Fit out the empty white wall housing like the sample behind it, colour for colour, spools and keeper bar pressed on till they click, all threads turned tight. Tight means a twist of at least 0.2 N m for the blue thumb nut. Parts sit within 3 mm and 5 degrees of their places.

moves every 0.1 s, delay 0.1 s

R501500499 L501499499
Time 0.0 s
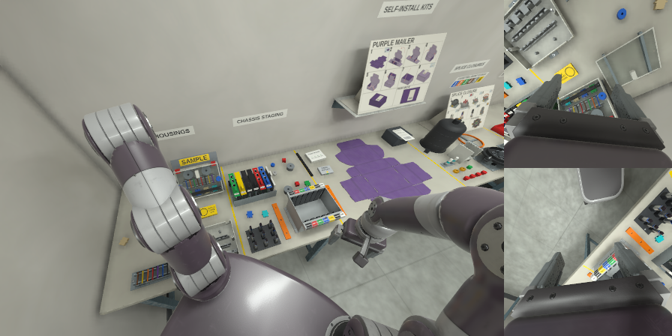C549 R575653299499600500409499541094e564540260 L419660352500600500409500541094e445552314 E525549

E490501
E465504
R500499499 E436506
E416508
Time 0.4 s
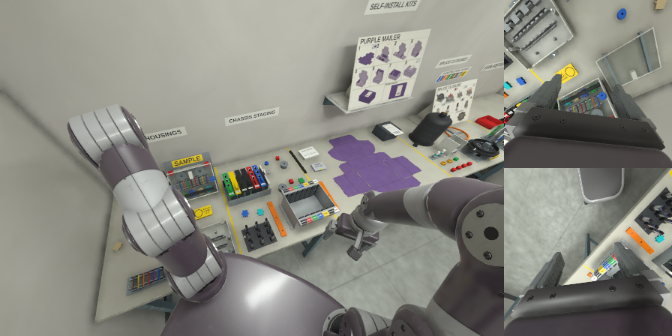C549 R570653305500600500406499534094e561540265 L410660345500600500406500533094e439552309 E520550

E417508
E439506
hold
hold
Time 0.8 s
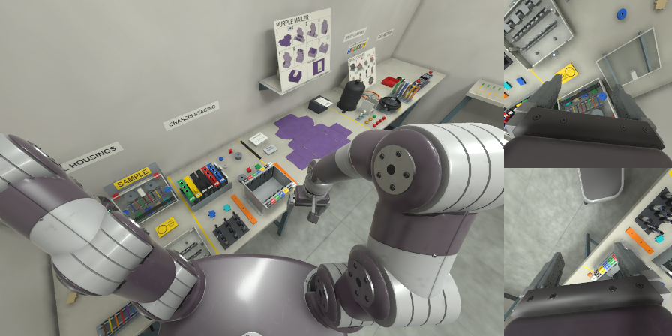C551 R543652323499600500400499502094e548539283 L379659311500600500400500502094e418551286 E502551

hold
hold
hold
hold
R509497501 L510504500497500500500
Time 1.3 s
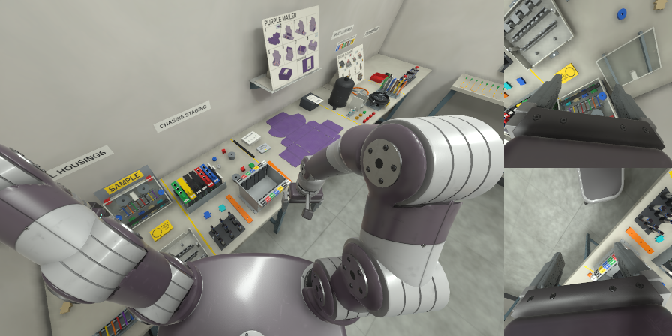C551 R541652325499600500400499500094e546539284 L377659307500600500400500499094e417551284 E500552

R518495502 L520510500493500500500
R529498504 L530519501490500500500
R536502506 L536527502488500500500
R534503506 L539531502487500500500
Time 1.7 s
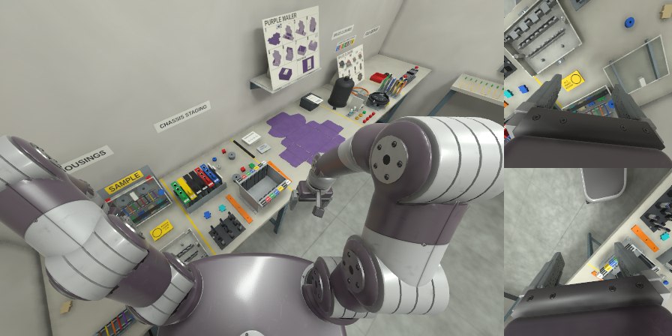C551 R550651326499600500400499500094e549539285 L386666308500599489400500499094e418553289 E500552

R527503505 L539532502486500500500
R515501502 L538532502486500500500
L537531502487500500500
L533527501489500499500
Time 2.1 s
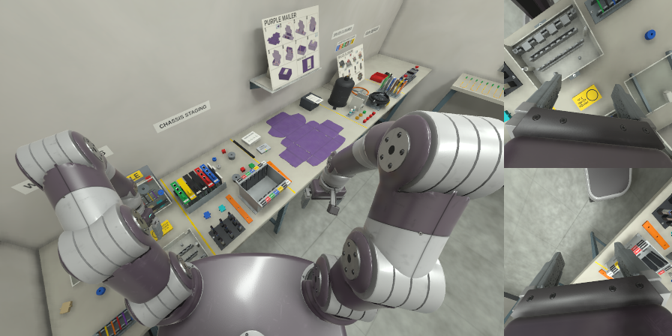C551 R558652328499600500400499500094e553540287 L403680309499595467400499499094e420562303 E500552

L526521500492500499500
L515511499496500499500
hold
L501499499
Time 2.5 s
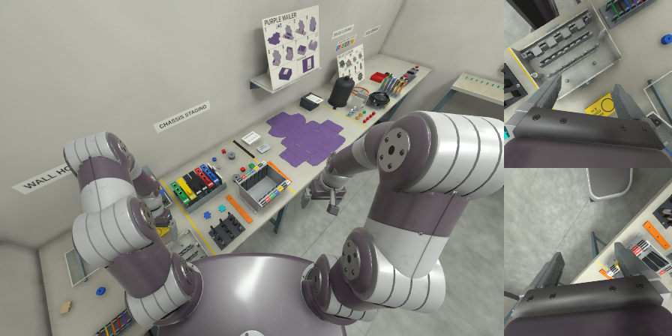C551 R558652328499600500400499500094e552540286 L412688309500590457400500500094e423571313 E500552

hold
hold
hold
hold
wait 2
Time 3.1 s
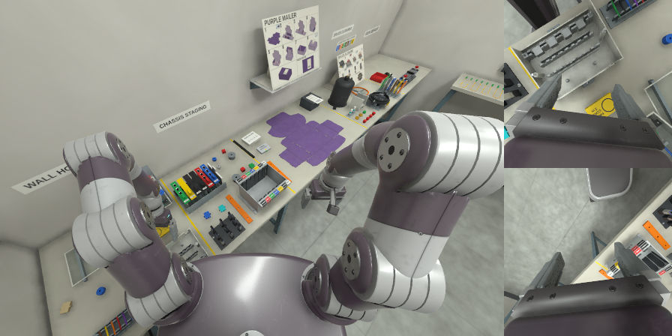C551 R558652328499600500400499500094e553540287 L412688309500591458400500499094e423571313 E500552

B500501503
B500503511
L500499499 B500506523
B500510535
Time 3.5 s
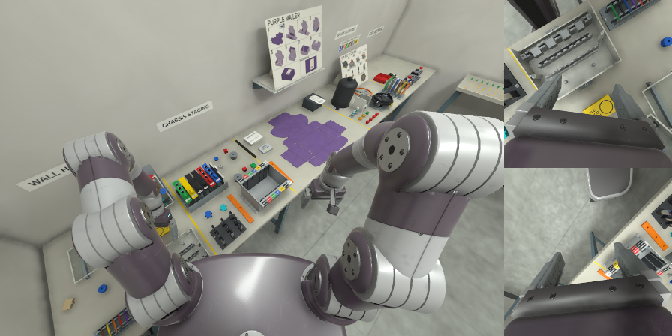C551 R558653328499600500400499500094e552540286 L411688309500591458400500500094e423571314 E500552

R499499499 L499499499500500500500 B500513546
B500515555
L499500499 B500517563
B500519569
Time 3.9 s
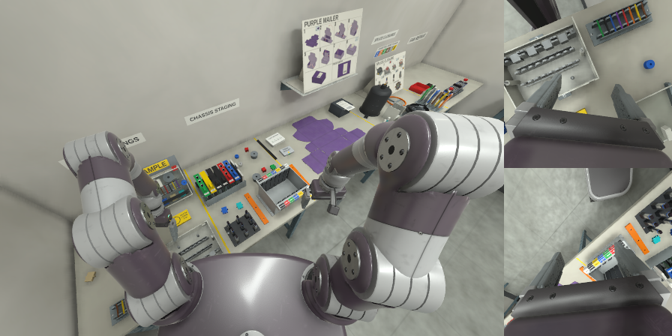C551 R559653328499600500400499500094e554540285 L412688309500591458400500500094e426571315 E500552

B500520574
B500521576
B500521576
B500520574
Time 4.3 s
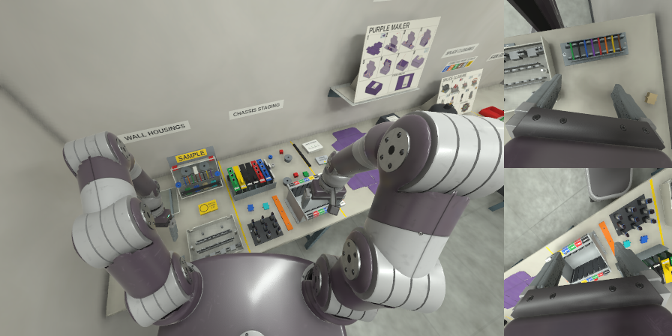C551 R559653328499600500400499500094e555540285 L412688309500591458400500500094e426571315 E500552

B500519570
B500517564
B500515557
B500513548
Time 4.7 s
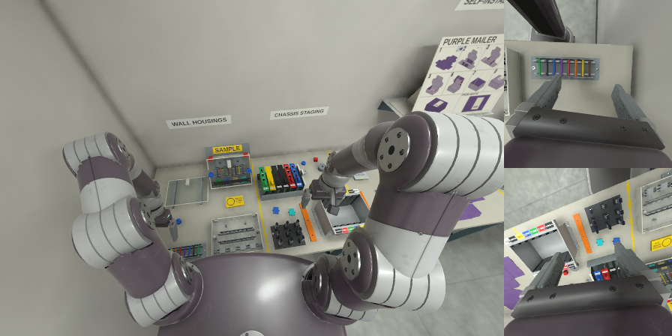C551 R559652328500600500400500500094e555540286 L412688309500591458400500499094e426571315 E500552

B500511538
B500507526
B500504513
hold
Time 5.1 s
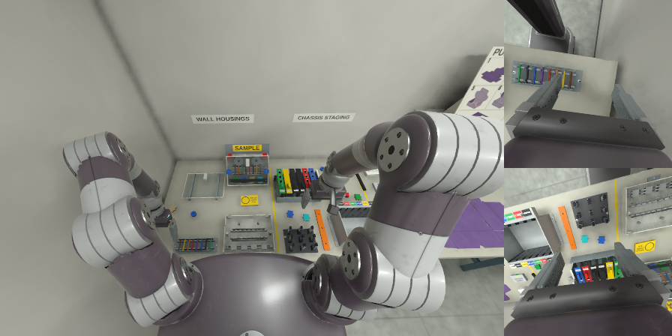C551 R559652328500600500400500500094e554540287 L412688309501591458400500499094e425571314 E500552

hold
hold
hold
hold
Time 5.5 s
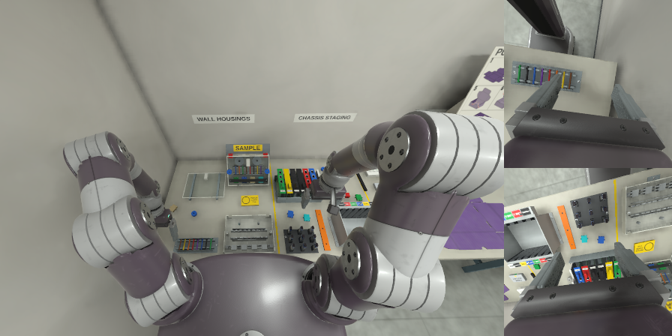C551 R559653328499600500400499500094e552540287 L412688310500591458400500500094e423571313 E500552

L506505499500500500460
L514511498500499500460
L521521498500499500460
L524528498500499500460
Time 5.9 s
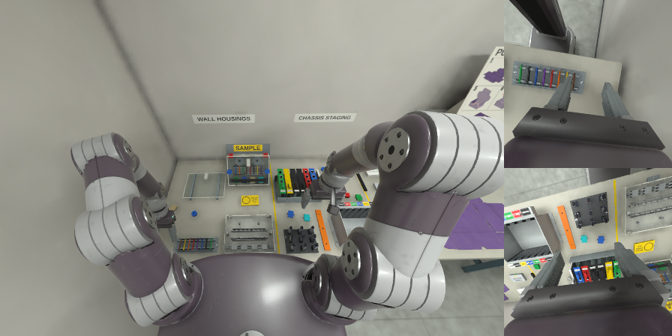C551 R559652328499600500400499500094e553540287 L416692309500591458400500499051e424573315 E500552

L519526497500499500464
L512520498
L506511499
L502503499
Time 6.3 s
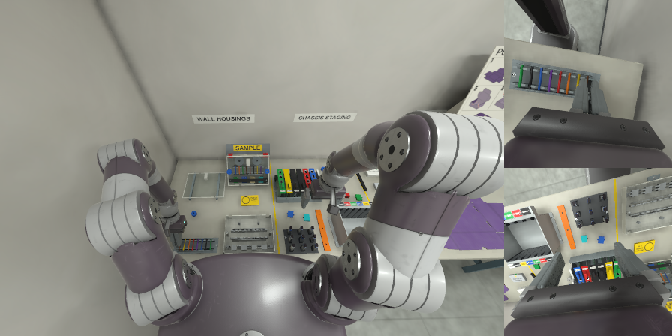C551 R559652328499600500400499500094e553540287 L423702309501590457400500498009e427582321 E500552

hold
hold
L500500499
hold
hold
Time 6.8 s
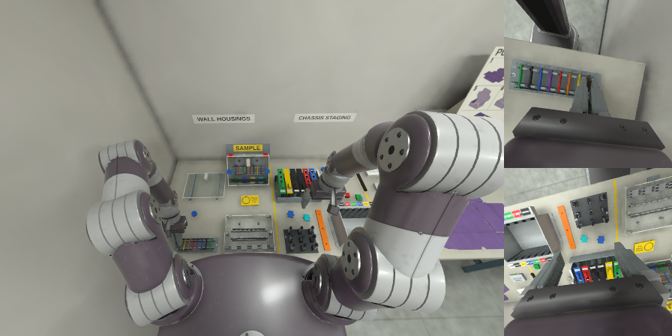C551 R559652328499600500400499500094e553540287 L423703309501590457400500498009e427583321 E500552

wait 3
L500499498
hold
hold
L501499499
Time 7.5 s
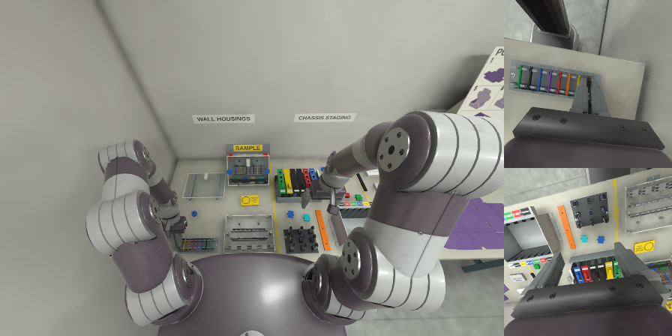C551 R559652328499600500400499500094e553540287 L423703309501590457400500498009e427583321 E500552

hold
L500500499
L500505498501499500500
L500509497501499501500
L500510498
L500509499
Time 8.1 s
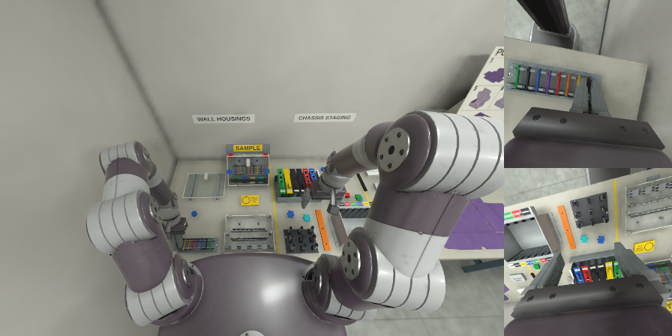C551 R559652328499600500400499500094e553540287 L423705308501591458400500497009e427585322 E500552

L501505499
hold
hold
L500499499500500500491
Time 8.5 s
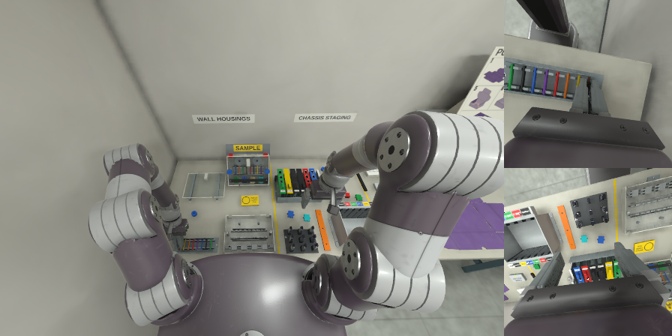C551 R559652328499600500400499500094e553540287 L423708308501591458400499497009e426588322 E500552

hold
hold
hold
hold
hold
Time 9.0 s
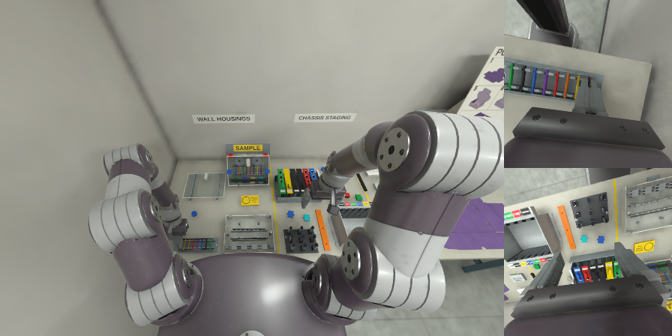C551 R559652328499600500400499500094e553540287 L423708308501591458400499497004e426588322 E500552

L500494499
L502487499
L513481501
L526479503
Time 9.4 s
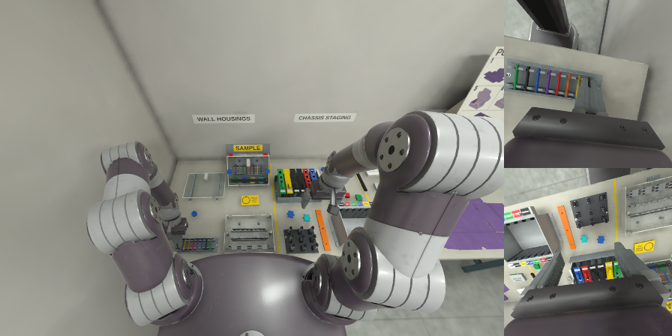C551 R559652328500600500400500500094e553540287 L424704308501591458400499497004e427585322 E500552

L537483506
L545489507
L548492507
L548492507
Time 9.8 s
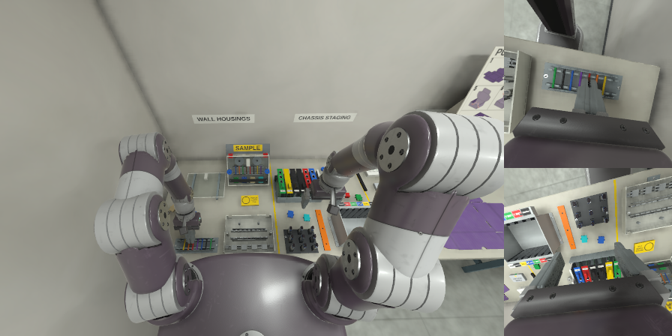C551 R559653328500600500400500500094e552540287 L440698311499591458400498497004e440578323 E500552

L548492507
L549493507
L548494507
L548494507
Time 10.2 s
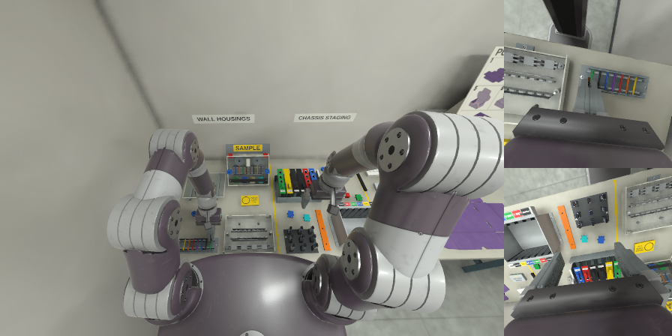C551 R559652328500600500400500500094e552540287 L461695314499591458400498497004e457576323 E500552

L549497507
L549501507
L548505507
L545508507
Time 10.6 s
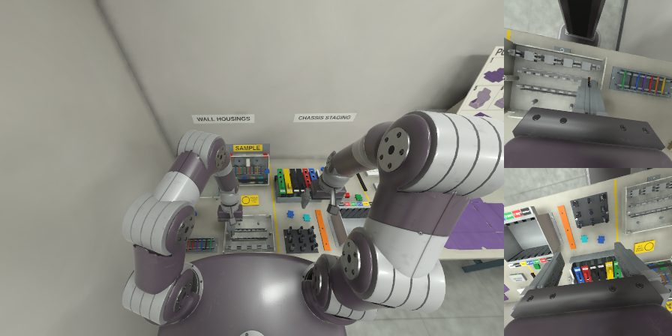C551 R558653328499600500400499500094e552540287 L482694318500591458400498497004e473576322 E500552

L533512505
L520513502
L509509501
hold
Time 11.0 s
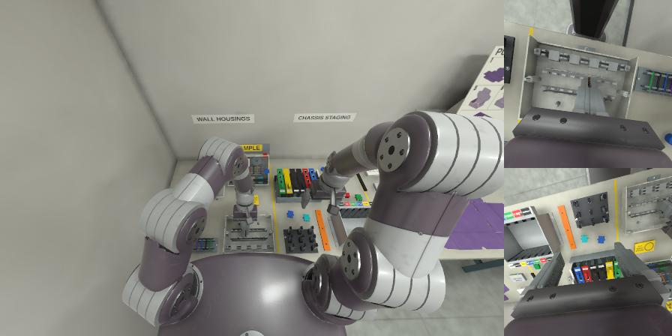C551 R558653328499600500400499500094e552540287 L495699319500591458400499497004e482582322 E500552

L500501500500500499500
hold
hold
L499499499
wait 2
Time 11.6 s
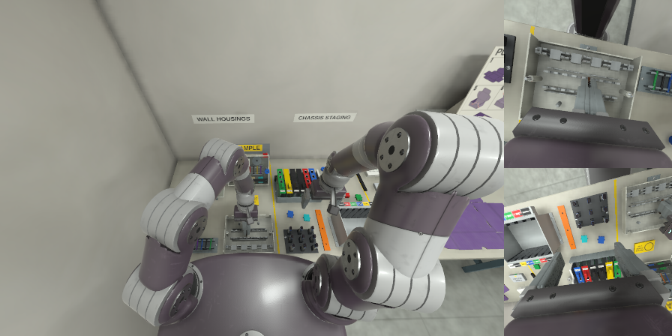C551 R558653328499600500400499500094e552540287 L495700320501591458400500497004e483584323 E500552

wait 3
L499500500
hold
L499499499
hold
hold
L499503498
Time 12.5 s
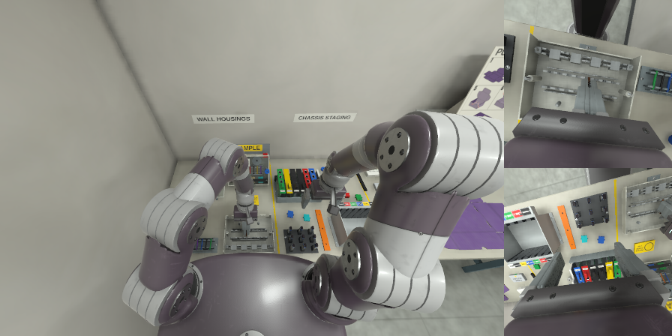C551 R558653328499600500400499500094e552540287 L495700320501591458400500497004e483584323 E500552

L499507498
L500509497
L500509497501500500500
L500509499
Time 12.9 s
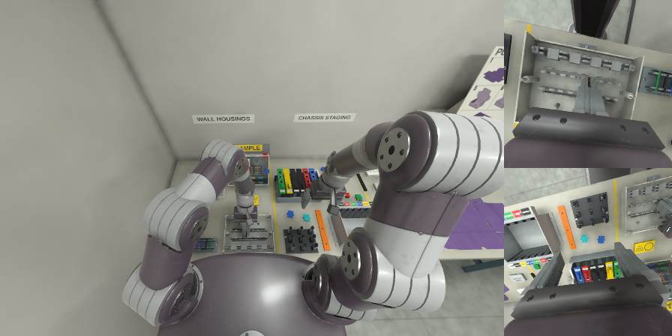C551 R558653328499600500400499500094e552540287 L495702319501590457400500497004e483586323 E500552

L499509499500500500510
L499506498500500500506
hold
hold
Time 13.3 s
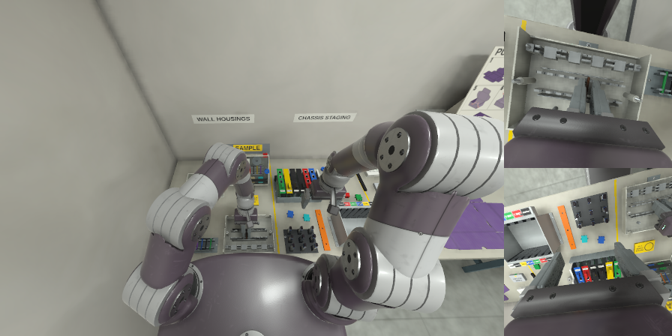C551 R558653328499600500400499500094e552540287 L495706319501591458400500497014e484589324 E500552

hold
hold
L500492500
L498484500
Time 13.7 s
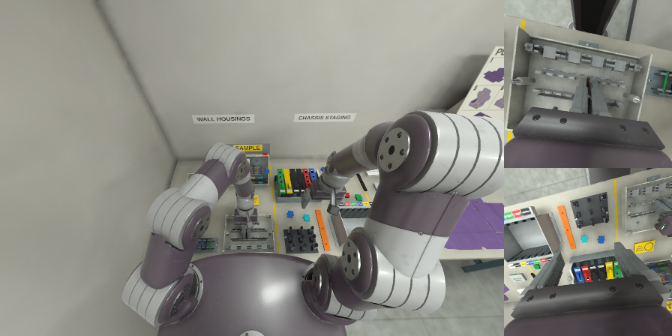C551 R558653328499600500400499500094e552540287 L495706319501591458400500497009e484589324 E500552

L488475498
L476470495
L462477493
L451487491
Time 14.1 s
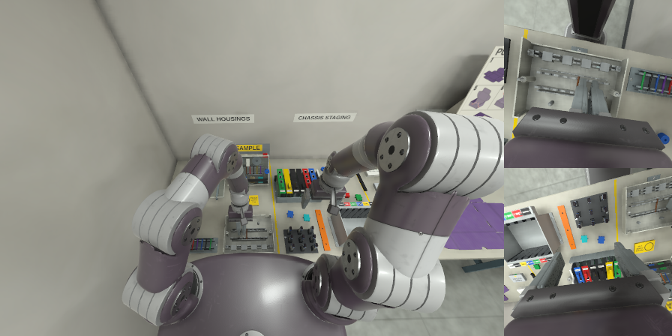C551 R558653328499600500400499500094e552540287 L488695318501591459400500497009e479580322 E500552

L447494491
L446498491
L447503490
L447507490
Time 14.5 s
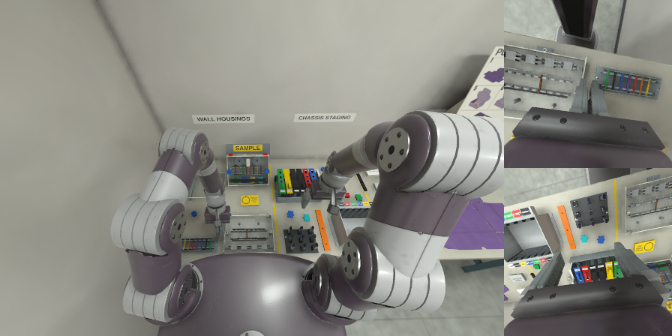C551 R559653328499600500400499500094e552540287 L465693315502591458400501497009e464575322 E500552

L447509490
L447509490500500502500
L447509490
L450509491
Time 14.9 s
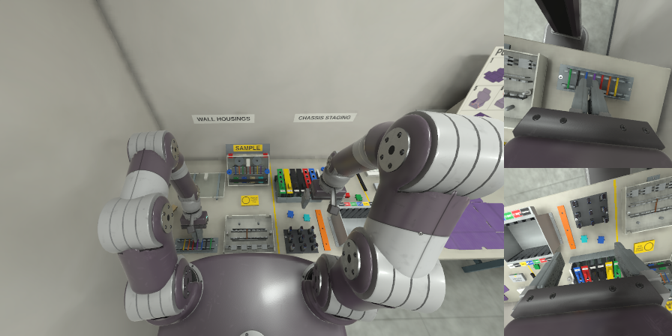C551 R559652328499600500400499500094e552540287 L443697311502591458400500496009e445577323 E500552

L461510493
L473511495
L486507498
L496503499
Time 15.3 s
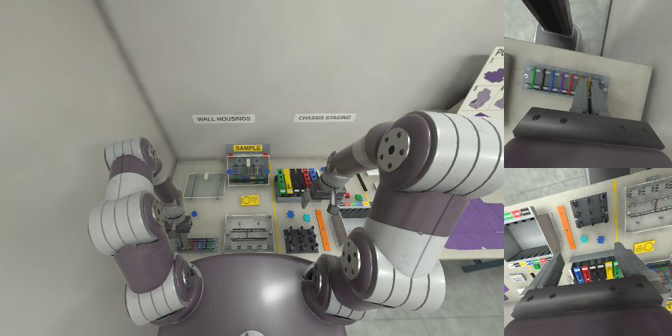C551 R559652328499600500400499500094e553540287 L428702308501591458400500496009e431581322 E500552

hold
hold
hold
L500506499
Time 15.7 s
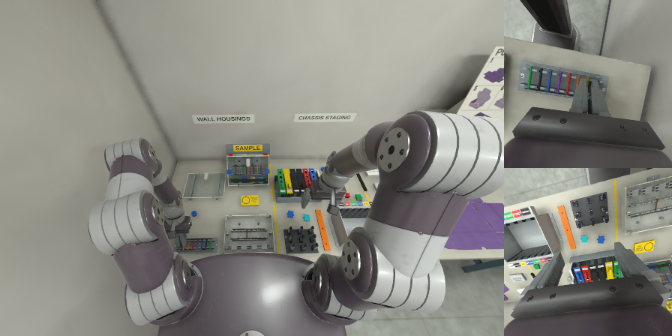C551 R559652328499600500400499500094e552540287 L427702309500591458400499497009e431582322 E500552

L500512499
L500513498
L500511498
hold
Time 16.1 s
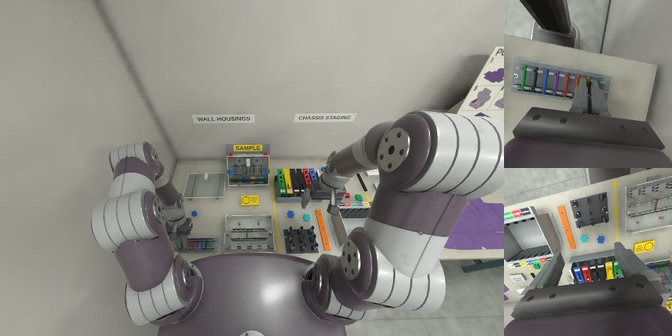C551 R559652328499600500400499500094e553540287 L427707308500591458400499497009e430586323 E500552

L501501499
hold
L500500499500500501491
hold
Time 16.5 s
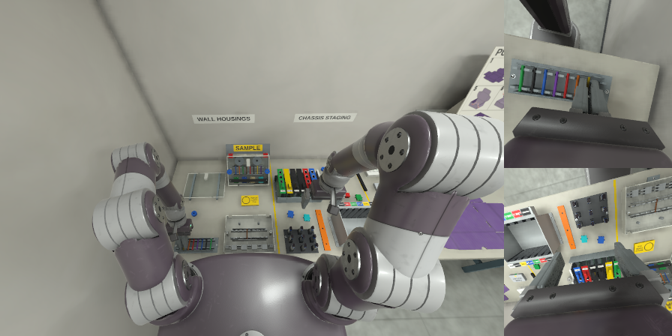C551 R559652328499600500400499500094e553540287 L427708308500591458400499497009e430588324 E500552

hold
hold
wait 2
L500494499
L502488500
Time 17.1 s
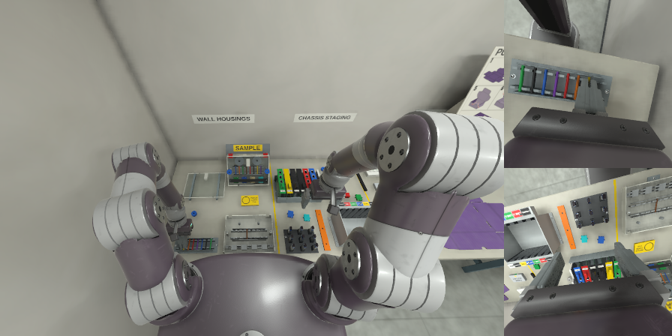C551 R559653328499600500400499500094e552540287 L427708308500591458400498497003e430588324 E500552

L511480501
L524476503
L537480504500500499500
L545487505
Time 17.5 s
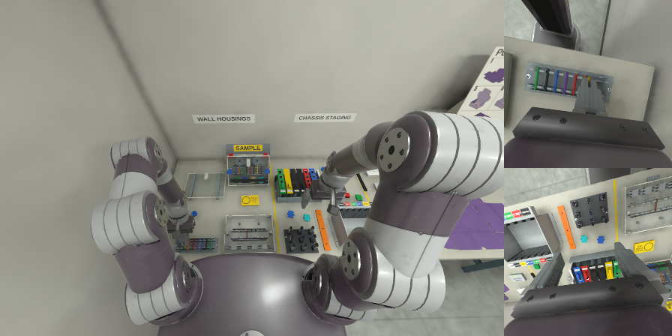C551 R559652328500600500400500500094e553540287 L433700309499591458400497497003e436580323 E500552

L548490505
L549491506
L549492506
L549492505
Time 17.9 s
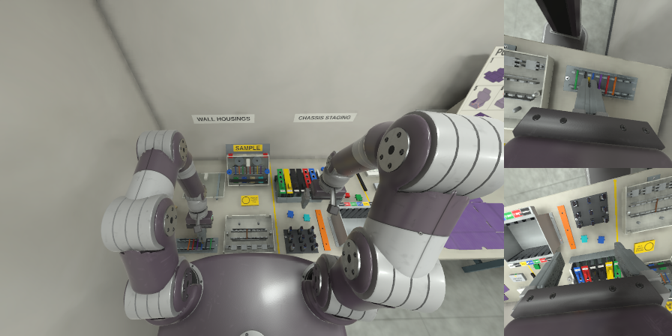C551 R559653328500600500400500500094e552540287 L453696312499591458400497497003e453576323 E500552

L550493506
L550496506
L549500506
L549502506
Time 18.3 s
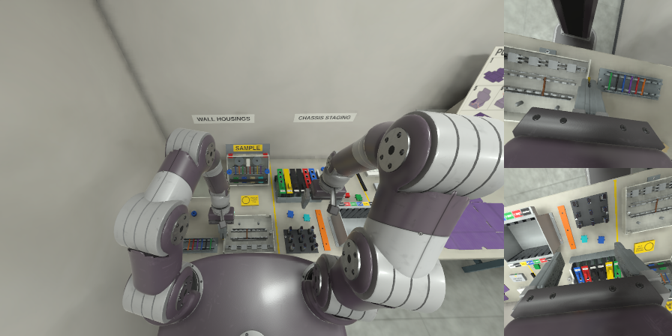C551 R558652328500600500400500500094e552540287 L474693315499591458400498497003e469575322 E500552

L550504506
L550505506
L548508505
L544510505
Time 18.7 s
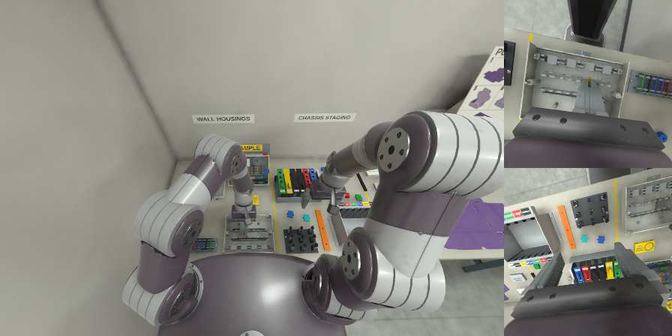C551 R558653328499600500400499500094e552540287 L496695318499591458400498497003e483579320 E500552

L530515503
L515518501
L505513500
L500505500
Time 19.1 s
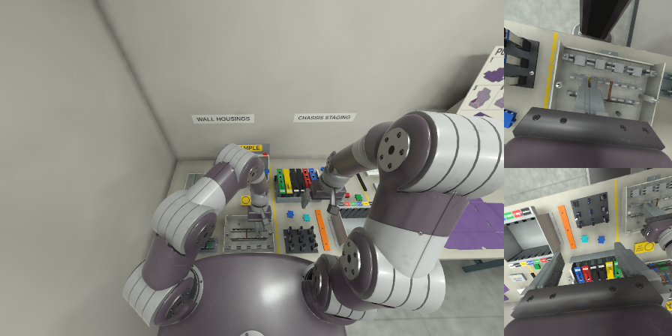C551 R558653328499600500400499500094e552540287 L509701319500591458400498497003e492587320 E500552

hold
hold
hold
L500503499500500499500
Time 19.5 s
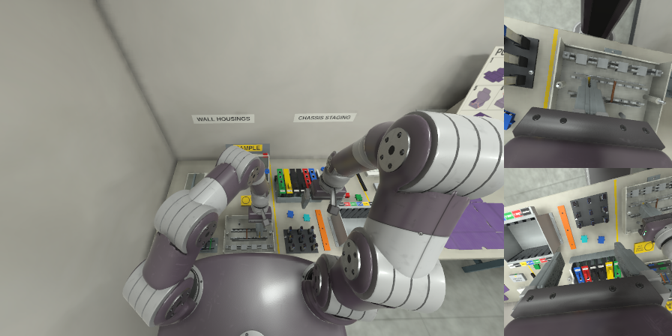C551 R558653328499600500400499500094e552540287 L509703320501591458400499497003e492588320 E500552

L500507498
L499508498
L499507499500500499510
L499504499501500499507
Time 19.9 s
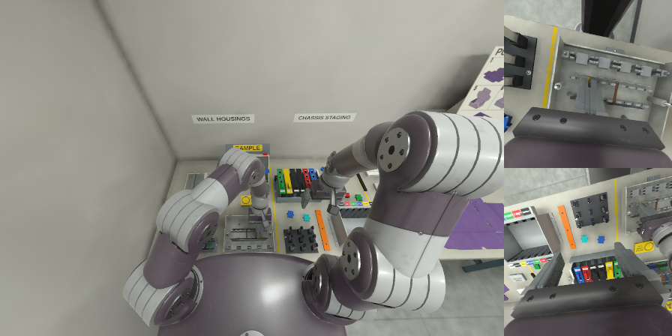C551 R558653328499600500400499500094e552540287 L510705319501591458400500497006e492590321 E500552

hold
L499499499500500500500
hold
hold
hold
